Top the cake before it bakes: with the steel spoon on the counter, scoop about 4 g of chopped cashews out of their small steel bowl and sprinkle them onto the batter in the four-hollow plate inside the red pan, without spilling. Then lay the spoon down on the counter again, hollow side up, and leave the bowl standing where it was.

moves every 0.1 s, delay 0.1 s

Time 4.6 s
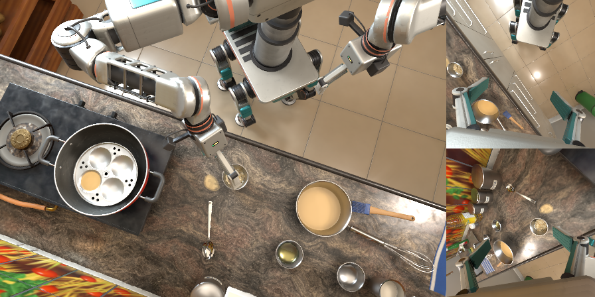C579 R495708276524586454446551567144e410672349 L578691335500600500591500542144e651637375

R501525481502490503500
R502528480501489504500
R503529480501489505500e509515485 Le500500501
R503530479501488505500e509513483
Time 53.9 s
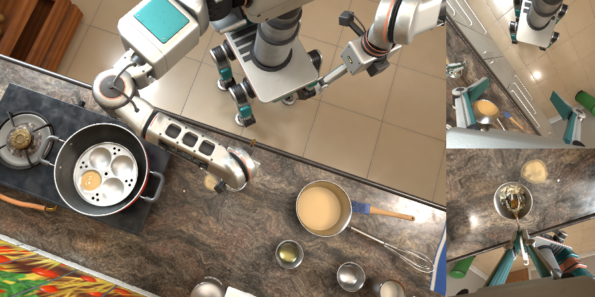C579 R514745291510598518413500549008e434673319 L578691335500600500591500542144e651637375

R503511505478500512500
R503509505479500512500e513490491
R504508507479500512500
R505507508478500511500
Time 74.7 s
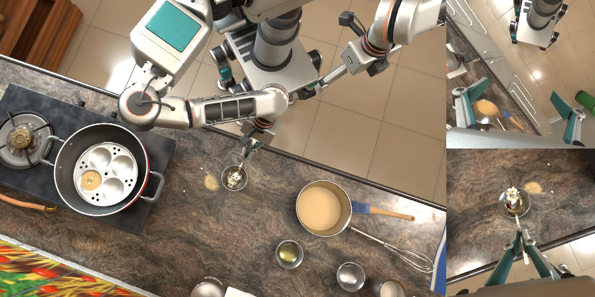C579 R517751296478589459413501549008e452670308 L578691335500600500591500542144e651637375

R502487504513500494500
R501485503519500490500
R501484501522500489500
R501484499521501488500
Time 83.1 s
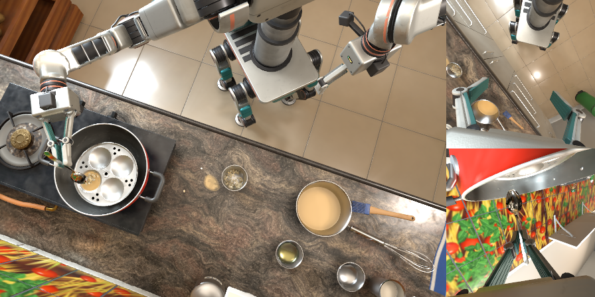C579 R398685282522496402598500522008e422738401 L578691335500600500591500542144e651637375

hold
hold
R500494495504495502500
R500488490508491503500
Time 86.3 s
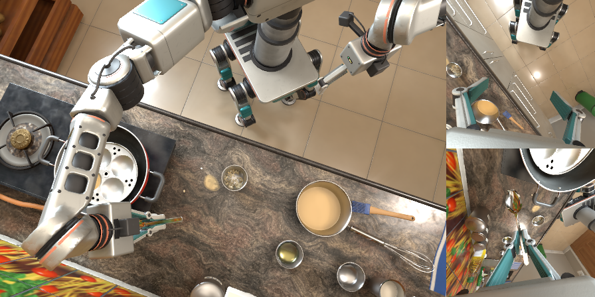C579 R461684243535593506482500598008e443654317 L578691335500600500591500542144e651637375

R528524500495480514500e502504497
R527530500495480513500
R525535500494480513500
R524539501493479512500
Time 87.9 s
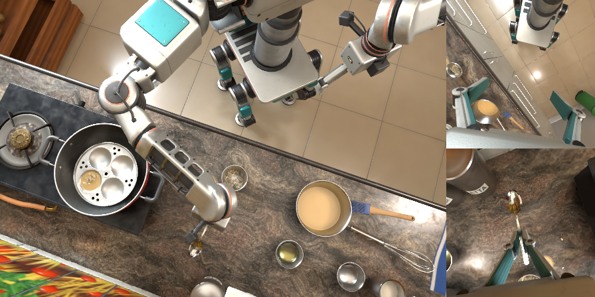C579 R485747240487596475410500543008e436680318 L578691335500600500591500542144e652637375

R501529498497497500500
R500519500
R500511500
hold
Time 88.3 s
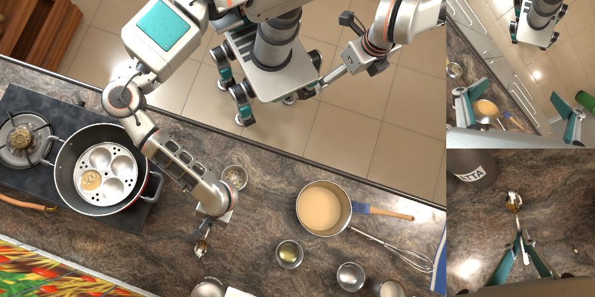C579 R486758239488595471408500539008e435683318 L578691335500600500591500542144e652637375

hold
hold
hold
R500500500500500500527
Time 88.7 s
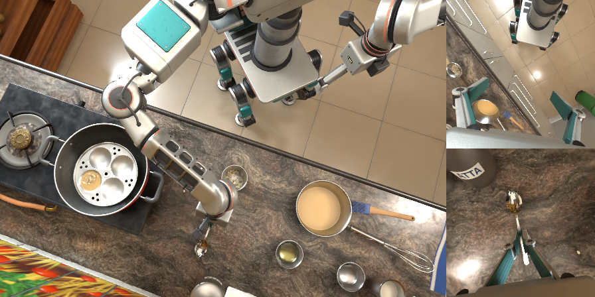C579 R486758239488595471408500539008e435683318 L578691335500600500591500542144e651637375

hold
hold
hold
hold
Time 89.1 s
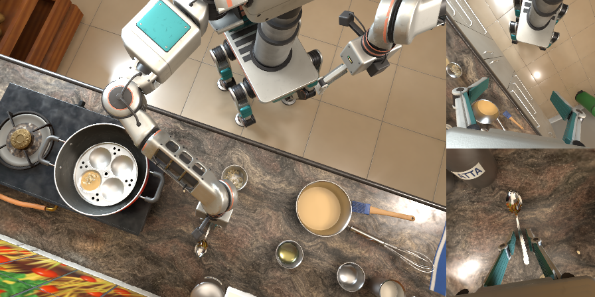C579 R486758239488595471408500539035e435683318 L578691335500600500591500542144e651637375

hold
R500499500
R500494501
R500485502
R501471504
R502460506
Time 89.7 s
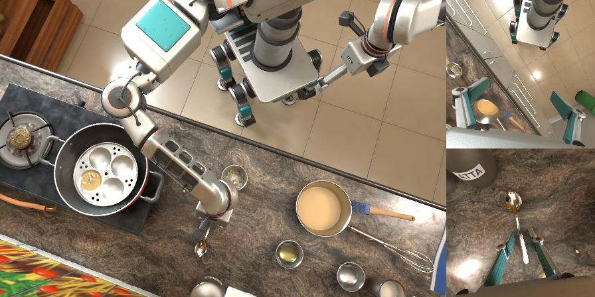C579 R486756240488595471408500539035e435682318 L578691335500600500591500542144e651637375

R503452507
R503452507
R503460506
R502471505
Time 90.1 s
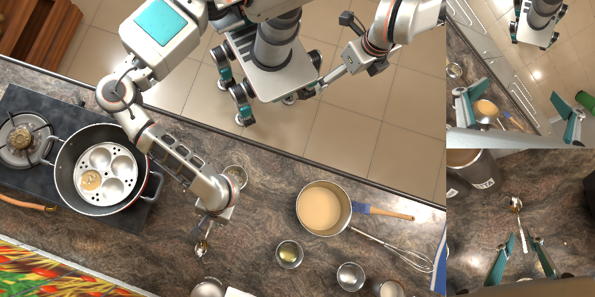C579 R487740242488595470408501539035e433677319 L578691335500600500591500542144e651637375

R501484503
hold
hold
hold
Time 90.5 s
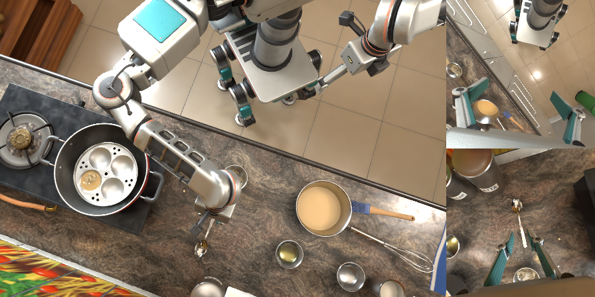C579 R487735243488595471408501539035e433676319 L578691335500600500591500542144e651637375

hold
hold
hold
hold
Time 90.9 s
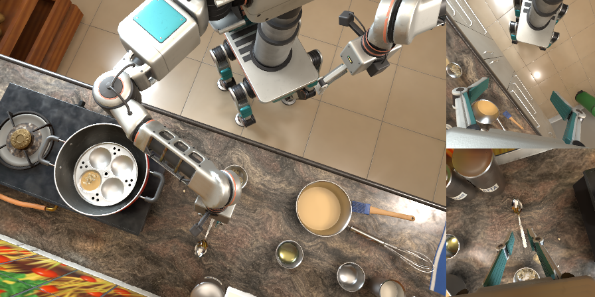C579 R487735243488595471408500539035e433676319 L578691335500600500591500542144e651637375

hold
hold
hold
hold
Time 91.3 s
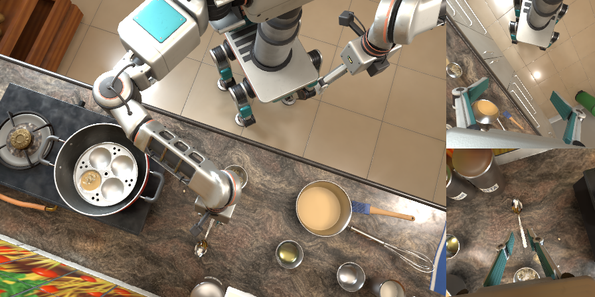C579 R487735243488595471408500539035e433676319 L578691335500600500591500542144e651637375

done
